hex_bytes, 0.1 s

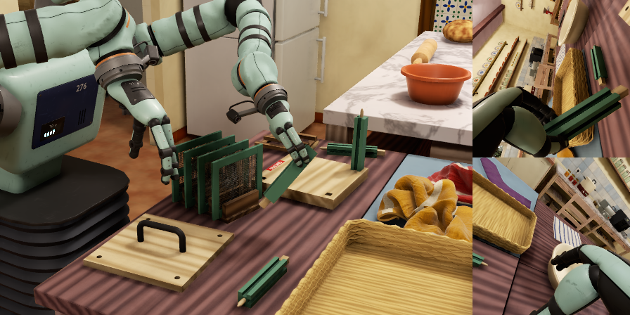R -116 320 787, -1 100 0, 61 0 -79, 81, tips 13 -10 103, 18 89 104, 3 90 105. L 115 422 1054, 48 84 -23, -6 30 95, 17, tips 12 -24 104, 17 -53 105, 4 -54 105. Base. Camera 564, 0 37 93, 100 0 0

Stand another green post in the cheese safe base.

80480080080080080000080080080080080080080080080079E8597EB85875C8A4F9E800800800800800800800800800800800800
